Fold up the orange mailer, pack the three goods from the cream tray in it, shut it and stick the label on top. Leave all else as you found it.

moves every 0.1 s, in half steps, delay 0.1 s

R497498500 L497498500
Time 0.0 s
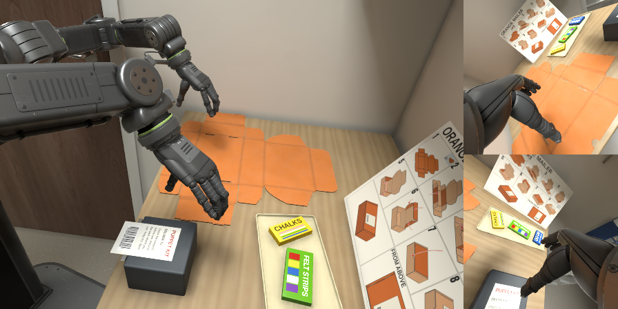C537 R494599353500600500592500461081t513490603i518589604m503590605r489590602l476588586e418542309 L485610447500600500408500539081t513510603i518411604m503410605r489410602l476412586e409585504

R497494500 L497494500
R497486500e501488502 L497486500e502486499
R496472498e501474502 L497472500e502472499
R496456498e501458502 L496456498e502454499
R496440498e501448502 L496440498e503446500
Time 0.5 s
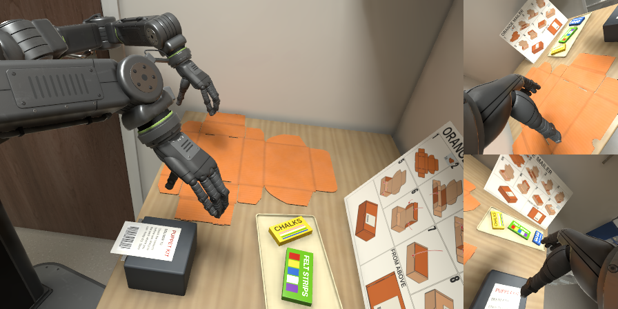C537 R494597353499600500592500461081t513490603i518589604m503590605r489590602l476588586e418539309 L485608447500600500408500539081t513510603i518411604m503410605r489410602l476412586e409582504

R497430497e500440503 L496430498e504440499
R499428498e500440503 L499428498e504438499
R499434498e500440503 L499434498e504438499
R497438500e501442502 L499438498e503440500
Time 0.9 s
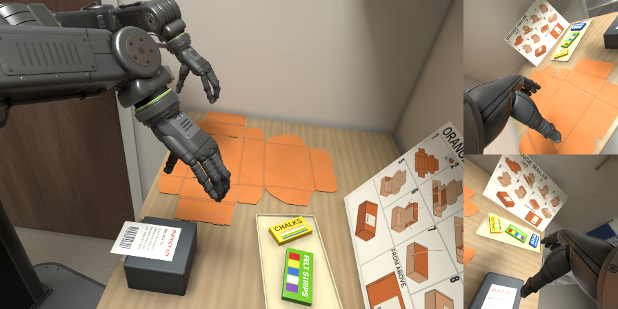C537 R494586353500600500592500461081t513490603i518589604m503590605r489590602l476588586e418529309 L485597447500600500408500539081t513510603i518411604m503410605r489410602l476412586e410573504

R496438498e501442502 L497436500e502438499
R496438498e501442502 L497438500e500438500
R496440498e501442502 L496438498e500438500
R496440498e501442502 L496438498e500438500
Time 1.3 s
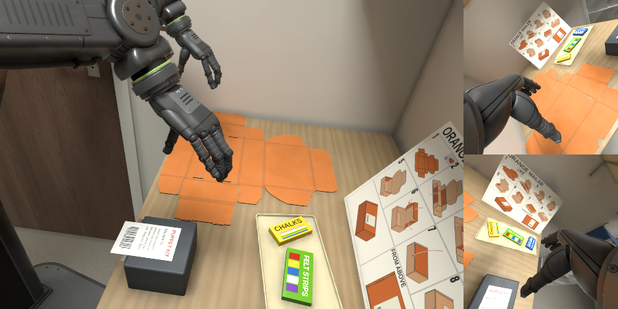C537 R494577353499600500592500461081t513490603i518589604m503590605r489590602l476588586e418519309 L485588447500600500408500539081t513510603i518411604m503410605r489410602l476412586e410563504

R497440500e503442503 L496438498e502438499
R497438500e503440503 L497438500e500438500
R497438500e503440503 L497438500e500438500
R496440498e501440502 L497440500e500438500
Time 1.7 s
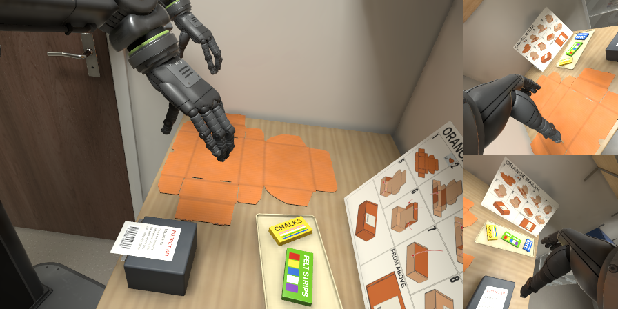C537 R494567353499600500592501461081t513490603i518589604m503590605r489590602l476588586e418510309 L485578447500600500408500539081t513510603i518411604m503410605r489410602l476412586e410553504

R496448498e503444500 L496448498e498438501
R496462498e504458502 L496462498e498450501
hold
hold
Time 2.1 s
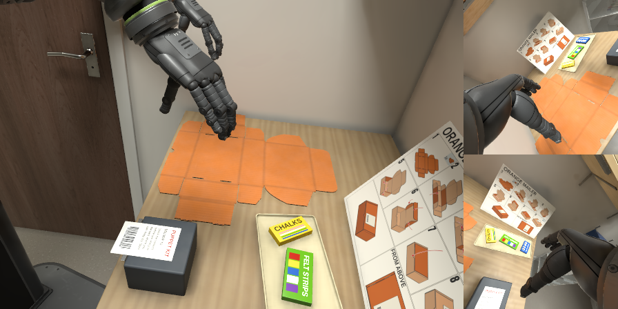C537 R494560353499600500592500461081t513490603i518589604m503590605r489590602l476588586e418502309 L485571447500600500408500539081t513510603i518411604m503410605r489410602l476412586e409545504

R497494500 L499494498
hold
hold
hold
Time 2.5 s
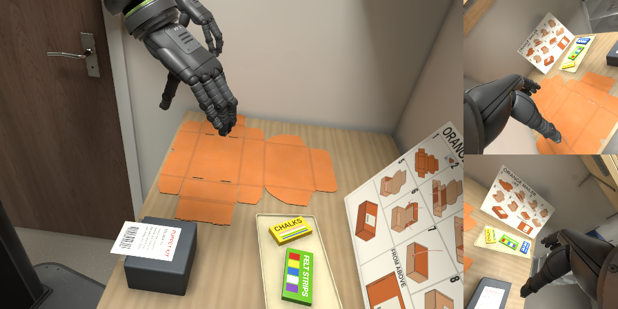C537 R494559353499600500592501461081t513490603i518589604m503590605r489590602l476588586e418502309 L485570447500600500408500539081t513510603i518411604m503410605r489410602l476412586e409545504

hold
R496500501503500500500
R493508514514504501500
R488522536536512506500e506522492
R480538569568522513500e508536485
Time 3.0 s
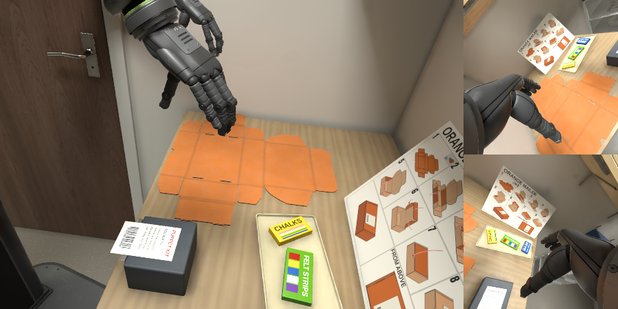C537 R493560356499600506591504460081t513490603i518589604m503590605r489590602l476588586e418503309 L485570447500600500408500539081t513510603i518411604m503410605r489410602l476412586e410545504

R473544601600538523500e510552478
R466536630632556536500e512572471
R467514645660576554500e512592464
R476482643683598576500e505610456
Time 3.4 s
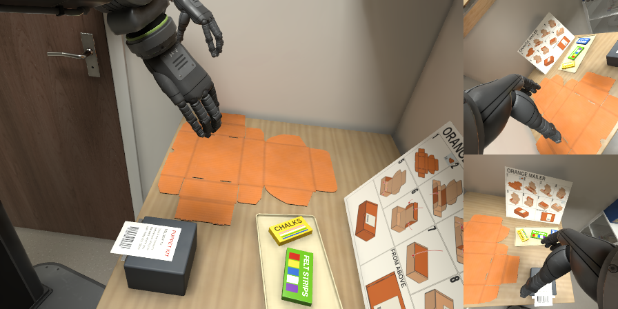C537 R489566376493576564575546453081t513490603i518589604m503590605r489590602l476588586e420512305 L485570447500600500408500539081t513510603i518411604m503410605r489410602l476412586e410545504

R497450615700616602500e501628455
R527426566708630631500e489642452
R559426502716636656500e480648454 Le500498500
R586452431721636677500
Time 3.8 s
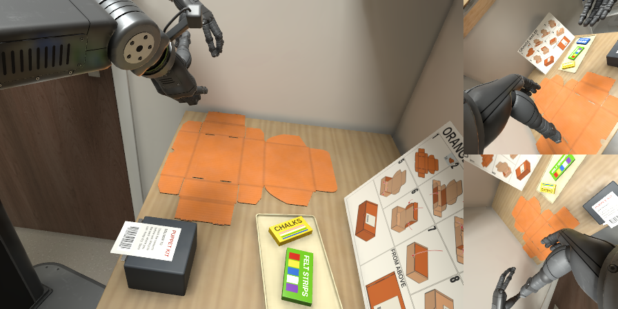C537 R492554392535485592508599514081t513490603i518589604m503590605r489590602l476588586e419532298 L485570447500600500408500539081t513510603i518411604m503410605r489410602l476412586e409544504

R598502368726630692500
R595562324727622696500
R572624302724616690500
R538674302714610678500e429634481
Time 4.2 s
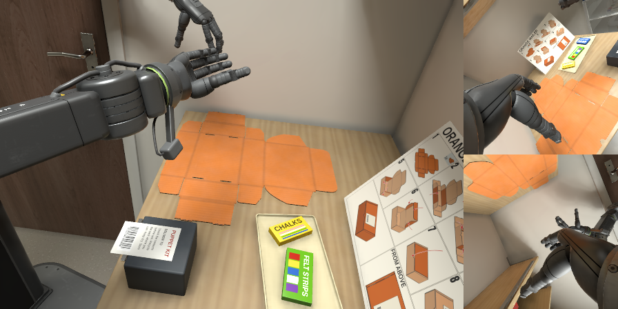C537 R510558367599496513487503599081t513490603i518589604m503590605r489590602l476588586e412554292 L485570447500600500408500539081t513510603i518411604m503410605r489410602l476412586e409545504

R499704321700606661500e425620485
R465710349679602642500e426602489
R443698378654596622500e430586494
R430674407627584602500e438568497
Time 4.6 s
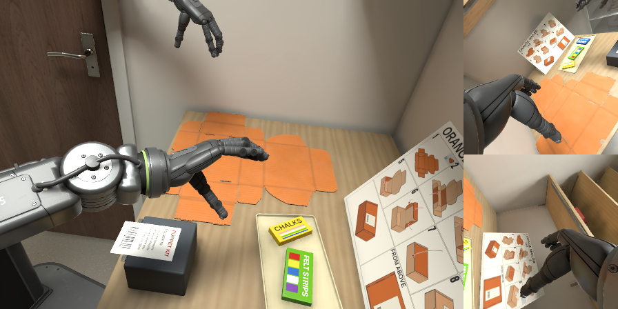C537 R508592341569573500564440547081t513490603i518589604m503590605r489590602l476588586e400571289 L485570447500600500408500539081t513510603i518411604m503410605r489410602l476412586e409545504

R430640436598570580500e449552498
R443600459569552557500
R461560478539532535500
R480528488520516517500
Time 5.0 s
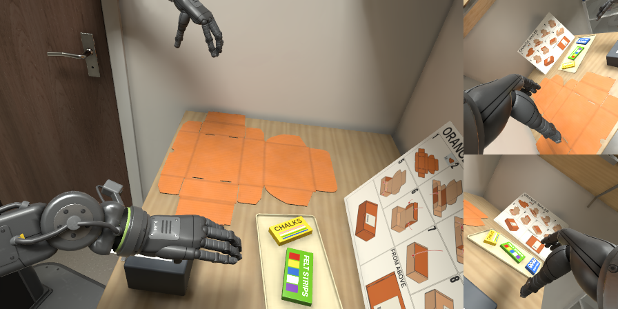C537 R498611333540589520591459497081t513490603i518589604m503590605r489590602l476588586e393578289 L485570447500600500408500539081t513510603i518411604m503410605r489410602l476412586e409545504

R491510495
hold
hold
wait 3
R496496498
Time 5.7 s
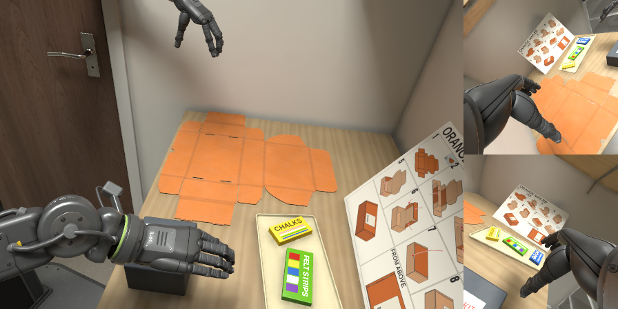C537 R497613333538590521592462493081t513490603i518589604m503590605r489590602l476588586e392579289 L485570447500600500408500539081t513510603i518411604m503410605r489410602l476412586e410545504

hold
hold
R496498498
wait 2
L497498503
L503498513501498494500
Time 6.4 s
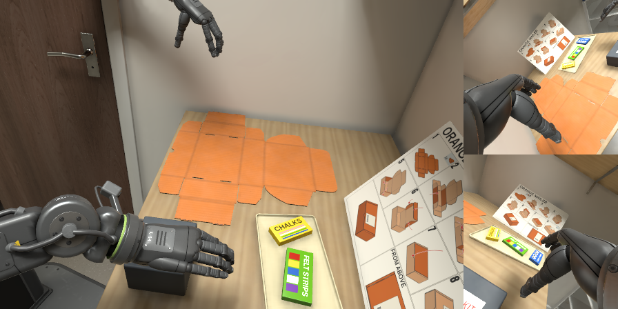C537 R497613333538590521592462493081t513490603i518589604m503590605r489590602l476588586e392579288 L485570447500600500408500539081t513510603i518411604m503410605r489410602l476412586e409545504

L514498535501494489500e482524500
L527500566500488479500e468548496
L537508600501482473500e451582489
L541526624501476467500e446612472
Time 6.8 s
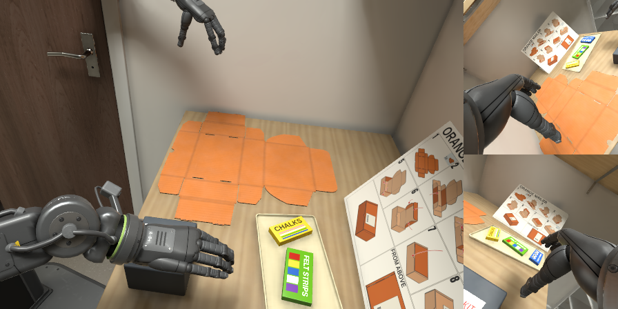C537 R497613333538590521592462493081t513490603i518589604m503590605r489590602l476588586e392579288 L488570453506600500407506535081t513510603i518411604m503410605r489410602l476412586e405551504

L542552637502474465500e443642451
L541588627503474466500e457666421
L541624596505476472500e478684386
L547656541505484478500e505686347
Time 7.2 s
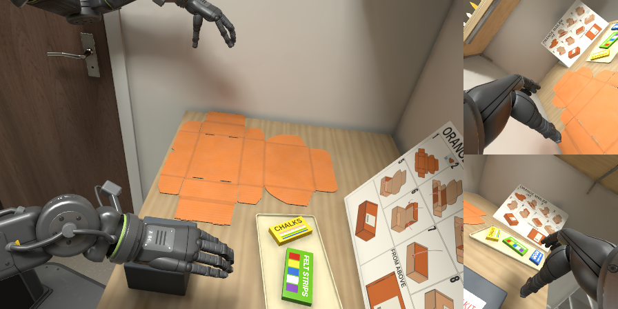C537 R497613333538590521592462493081t513490603i518589604m503590605r489590602l476588586e392579288 L496578474524597503405523522081t513510603i518411604m503410605r489410602l476412586e397575494

L560672468506494485500e532674311
L575668393505506488500e558650282
L588644322507520489500e575614265
L596604269509530489500e585576262
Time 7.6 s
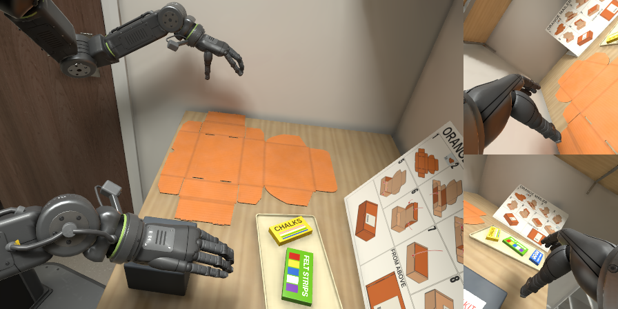C537 R497613333538590521592462493081t513490603i518589604m503590605r489590602l476588586e392579288 L506605471532595505407530520081t513510603i518411604m503410605r489410602l476412586e404600463

L594556241513538487500e585538275
L586512241513540484500e576510298
L568480266511536483500e563490330
L548466311510530484500e547482369
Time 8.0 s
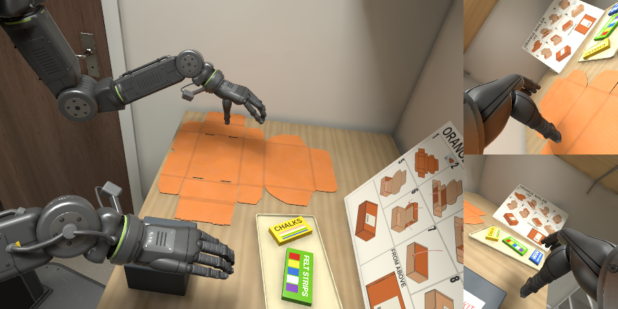C537 R497613332538590521592462493081t513490603i518589604m503590605r489590602l476588586e392579288 L521615433538592504414534539081t513510603i518411604m503410605r489410602l476412586e416605431

R496498501 L528468372507520489500e530482415
L515478430504512492500e517488455
hold
hold
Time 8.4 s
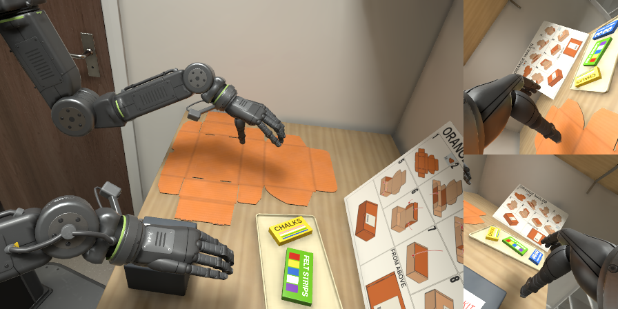C537 R497613332538590521592462493081t513490603i518589604m503590605r489590602l476588586e392579288 L527611413544590503421537549081t513510603i518411604m503410605r489410602l476412586e420603420

hold
hold
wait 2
L496498501
L494498502
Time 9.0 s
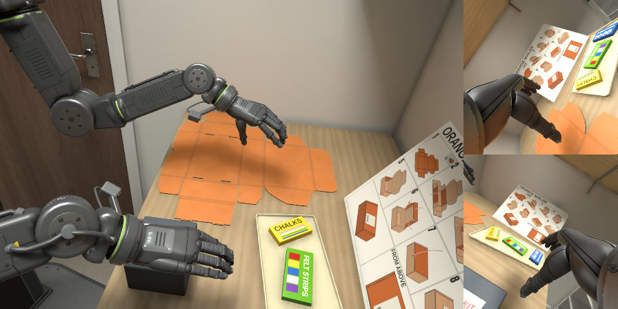C537 R497613332538590521592462493081t513490603i518589604m503590605r489590602l476588586e392579288 L527610412545589503422538549081t513510603i518411604m503410605r489410602l476412586e420603420

hold
hold
hold
hold
B501500504
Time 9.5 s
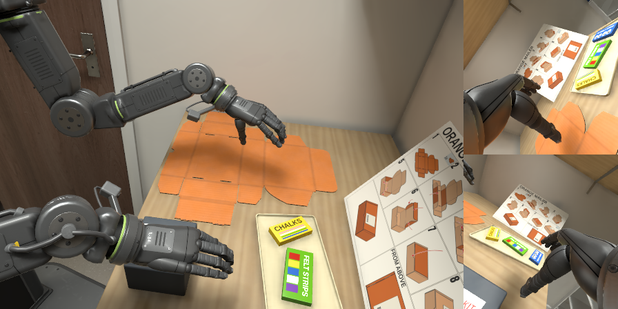C537 R497613332538590521592462493081t513490603i518589604m503590605r489590602l476588586e392579288 L526610413545589503422538549081t513510603i518411604m503410605r489410602l476412586e419603420

B504500514
B508500529
B512501545
B516502558
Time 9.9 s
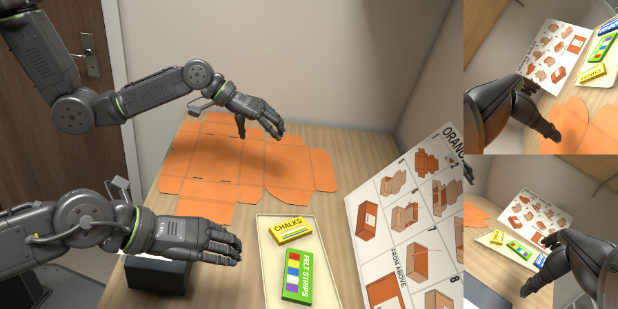C537 R503613342537590524593462500081t513490603i518589604m503590605r489590602l476588586e402579290 L527610424545589506418538544081t513510603i518411604m503410605r489410602l476412586e420603424

B519502568
B520502574
B521502576
B520502574
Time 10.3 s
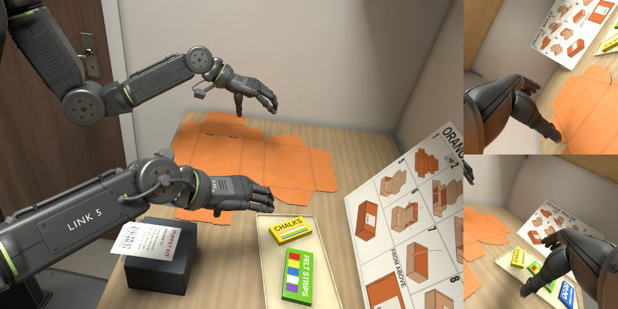C537 R518613371531590531591463519081t513490603i518589604m503590605r489590602l476588586e429579300 L524610456542589515411538526081t513510603i518411604m503410605r489410602l476412586e419603434

B519502568
B516502559
B513501547
B508500532
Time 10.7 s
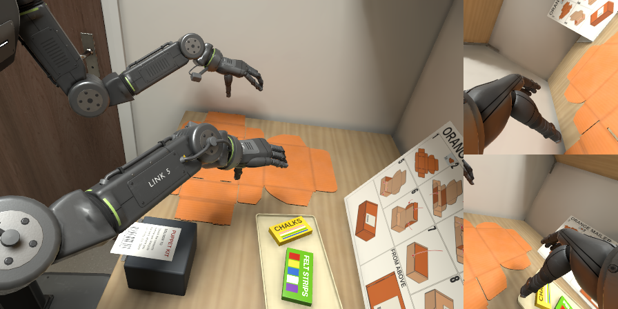C537 R525613398525590536586463534081t513490603i518589604m503590605r489590602l476588586e450579312 L517611483539589522408538510081t513510603i518411604m503410605r489410602l476412586e417603443

L496496495500500500500 B504500516
hold
hold
L499498498
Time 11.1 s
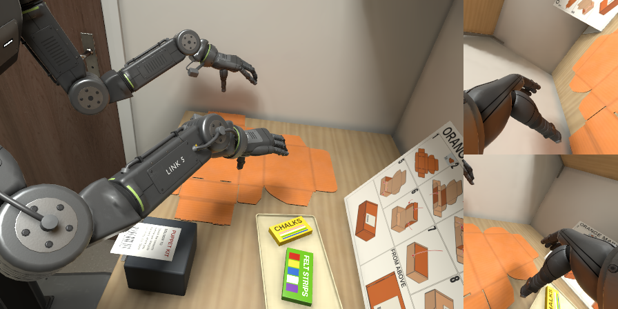C537 R525613402524590537585462537081t513490603i518589604m503590605r489590602l476588586e453579314 L514610487538589523408538508081t513510603i518411604m503410605r489410602l476412586e416603444

hold
hold
hold
hold
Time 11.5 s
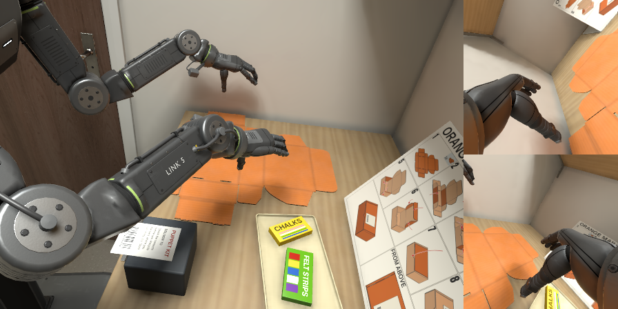C537 R525613402524590537585462537081t513490603i518589604m503590605r489590602l476588586e453579314 L515610487538590523408538508081t513510603i518411604m503410605r489410602l476412586e416603444

R501524494 L529520507e510492536
R505550491 L564544514e522482570
R510574487500502500500 L592564522500502500500e535470598
R511582485 L598574527e548458598
R507586489 L591580528e557450577
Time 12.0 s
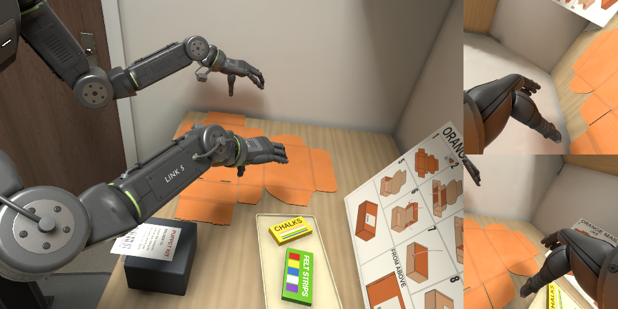C537 R527620400524590537585463536081t513490603i518589604m503590605r489590602l476588586e451582316 L525617488538590523408537508081t513510603i518411604m503410605r489410602l476412586e421599456

R501586492 L576588525
R496586495 L548600517
R496582498 L525608508
R496570498 L507594502
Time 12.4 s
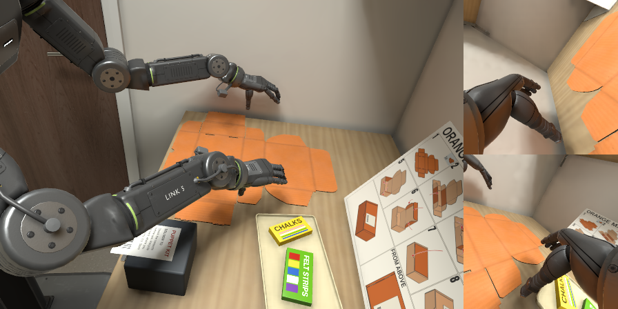C537 R527634399524590537585462536081t513490603i518589604m503590605r489590602l476588586e448586321 L537631492538590522408537509081t513510603i518411604m503410605r489410602l476412586e429592463

R497552500 L498570501
R496536498 L494544502
R497524497 L494526499
R499514498
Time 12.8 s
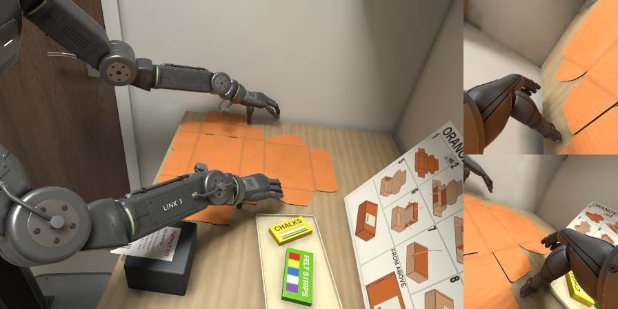C537 R527643400524590537585462536081t513489603i518589604m503590605r489590602l476588586e446588325 L538642493539589522408538509081t513511603i518411604m503410605r489410602l476412586e432589464

L496514498
R501512502
Rt499497499 L498512501
Lt502502500
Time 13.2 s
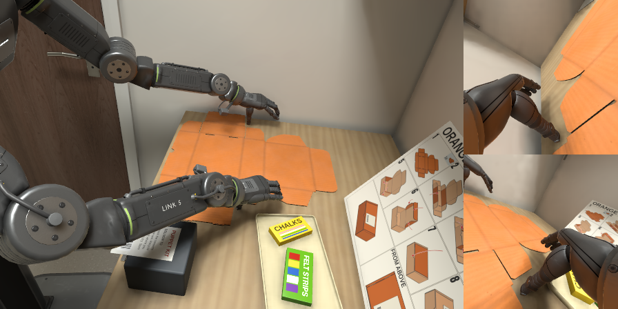C537 R527643399524590537586463536081t514491604i518589604m503590605r489590602l476588586e447588325 L537643492538590523407537508081t511510603i518411604m503410605r489410602l476412586e434588464

Rt499497499 Lt503502500
R498508501t498496499 L494508499
R495504504 L493502501
R484502503t498496498 L483500498
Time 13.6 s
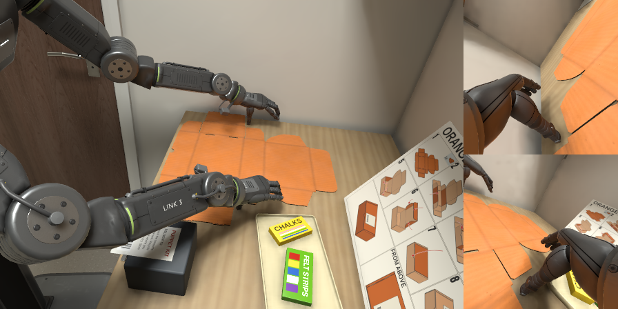C537 R527643399523590536586463536081t514491604i518589604m503590605r489590602l476588586e447588325 L538643493537590523407536508081t512510603i518411604m503410605r489410602l476412586e433588464

R467502501500502497500t498495498 L469500497t502502499
R449502498 L452502493500504497500t502503499
R434502493500504497500t500494498 L440502490t502505499
R429502489t501494498 L434500487500504497500t502507498
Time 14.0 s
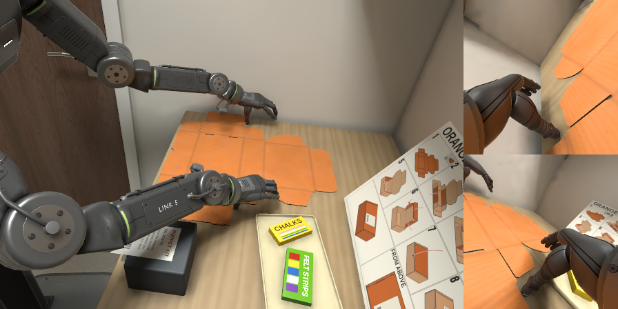C537 R523643400524590536586463536081t511491603i518589604m503590605r489590602l476588586e442592322 L534643493538590522407536509081t512507604i518411604m503410605r489410602l476412586e426594464

R426502489502504499500 L433500486500504497500t503506498
R427502488502504499500t502495498e443528469 L436500486t502505498
R427502488502504499500 L436500486499504498500
R426502486t502497499 L436500486t501501500
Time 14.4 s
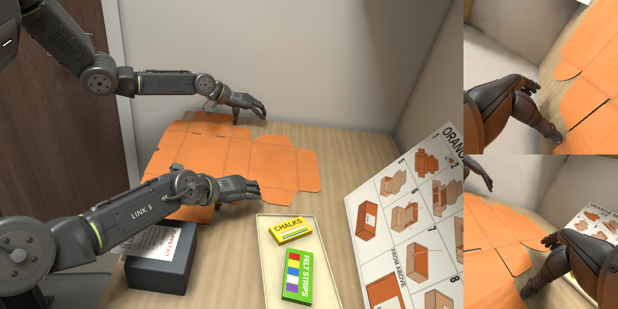C537 R511643398525590535587463534081t512487602i518589604m503590605r489590602l476588586e433596317 L524643491539590522408537511081t514513602i518411604m503410605r489410602l476412586e414600463

R424502488502504499500t501499500 L434502487499504498500
R431502490t501500500 L440502488t501500500e444518492
R444502492 L453502490t501501500e457514492
R462502495t501498499 L468502493500502500500
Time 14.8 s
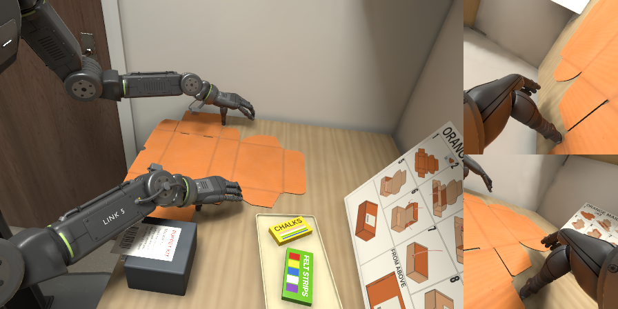C537 R501643396526590535587463532081t513489603i518589604m503590605r489590602l476588586e424599313 L514642489540589521408538512081t513511603i518411604m503410605r489410602l476412586e405603462

L483504496
R495496497 L495498497
R506486498t500496499 L506486498t502502499
R513462497t500496499 L513462497
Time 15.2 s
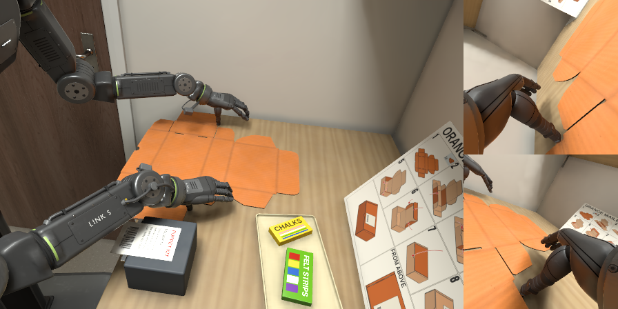C537 R498643395526590535587463532081t514490603i518589604m503590605r489590602l476588586e423600312 L512642488539590521408537513081t512511603i518411604m503410605r489410602l476412586e403604461

R513432497t499499500 L516432497
R510428497t499502501 L510428497t499499501
R503448497 L505448496t499498501
R502474499
